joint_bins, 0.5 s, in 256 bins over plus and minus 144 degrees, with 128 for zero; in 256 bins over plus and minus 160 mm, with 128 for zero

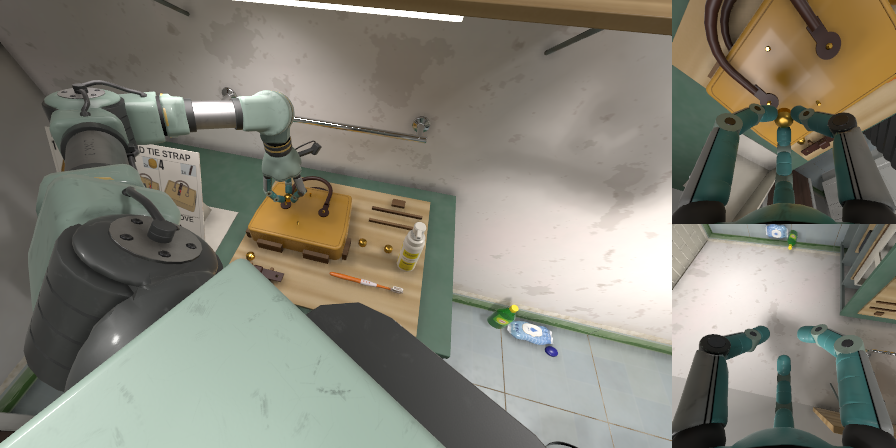R joints 75 65 -43 130 116 -115 6, 478 -298 425, 60 13 -79, -4 99 13, 38, tips 0 -27 147, 23 13 146, -23 13 146. L joints 44 79 -59 104 106 -93 154, 376 490 133, 0 0 -100, 21 -98 0, 18, tips 0 18 146, 15 -8 146, -14 -8 146. Torso joints 418. Base. Head 42 53. Camera 79 51 695, 44 40 -80, 67 -74 0

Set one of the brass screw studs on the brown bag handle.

128 128 128 128 128 128 128 68 128 128 128 128 128 128 128 128 128 128 128 128 126 128 129 128 7 128 128 128 128 128 128 128 128 128 128 128 128 128 128 128
